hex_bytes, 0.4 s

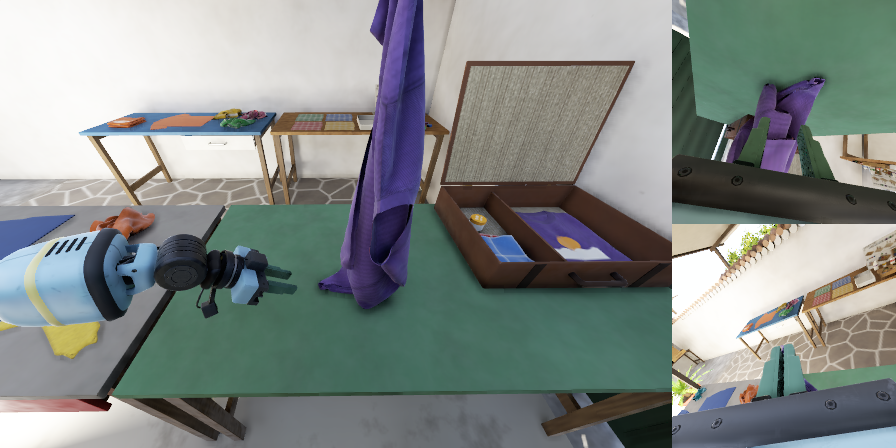R 97 -119 374, -40 17 90, 89 32 34, 3. L -108 417 310, 69 66 30, -42 3 90, 34. Base. Head 0 39. Camera 1381, 0 63 78, 100 0 0

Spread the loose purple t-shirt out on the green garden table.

800800800800800800FA07BE6D58555927276BFB74800800800800800
